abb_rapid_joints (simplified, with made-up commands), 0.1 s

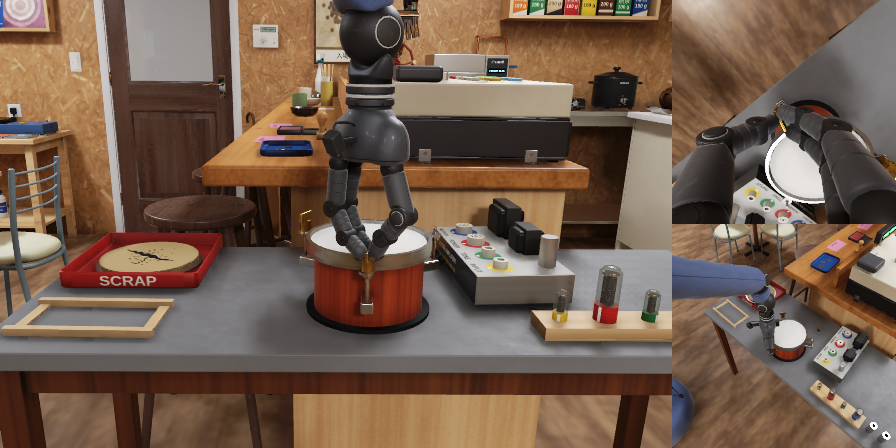R joints 34 127 -72 113 -50 16 70, 226 -869 143, 1 0 -100, 96 30 0, 1, tips 0 -17 174, 15 0 175, -15 12 179. Torso joints 661. Base. Camera -358 -455 369, 82 -51 -27, -53 -85 1
MoveAbsJ [34.3,127.3,-72.0,112.7,-50.1,16.1,69.8], v10, fine, tool0;
g_MoveTo 0.9;
Set_thumb [0.0,-17.2,173.8];
Set_index [15.2,0.0,175.1];
Set_middle [-15.2,12.4,179.2];
Set_torso [660.7];
Set_base [0.0,0.0,0.0];

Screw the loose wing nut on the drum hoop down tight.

MoveAbsJ [34.4,127.4,-72.1,112.6,-50.1,16.3,70.1], v20, fine, tool0;
g_MoveTo 2.6;
Set_thumb [0.0,-18.8,173.8];
Set_index [15.2,2.0,175.1];
Set_middle [-15.2,14.0,179.3];
